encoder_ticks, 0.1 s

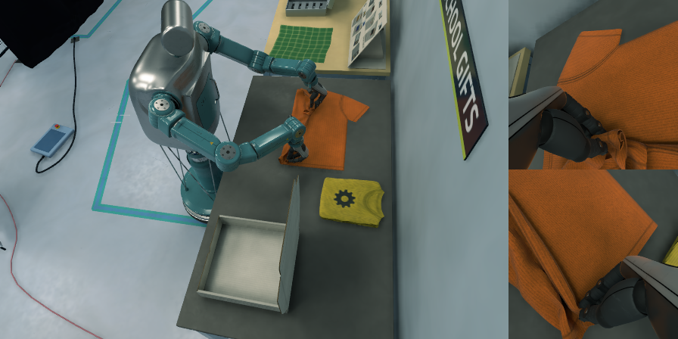R joints 79 25 -77 72 70 -86 44, 538 -152 27, -57 0 -82, 82 1 -57, 0, tips 15 40 125, 22 51 126, 6 50 126. L joints 59 12 -35 71 20 -99 56, 602 174 29, -29 -16 -94, -81 -47 34, 0, tips 14 -37 125, 23 -50 126, 4 -50 126. Torso joints 262. Base. Camera 724 -1012 1230, -23 53 -82, 97 21 -13
2947,2336,1169,2865,2845,1068,2554,0,15,40,125,22,51,126,6,50,126,2718,2185,1649,2857,2274,923,2681,0,14,-37,125,23,-50,126,4,-50,126,262,0,0,2048

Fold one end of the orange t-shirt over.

2948,2334,1170,2862,2845,1068,2552,0,19,75,108,18,28,114,5,37,119,2718,2186,1650,2858,2274,922,2681,0,17,-55,119,20,-39,121,4,-44,123,262,0,0,2048
